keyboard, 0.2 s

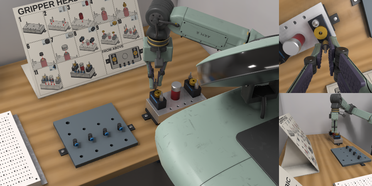R 75 948 1076, 0 100 0, -100 0 -2, 11. Base. Camera 1070, 2 68 73, 100 -3 0

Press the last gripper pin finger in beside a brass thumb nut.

> f6 x11
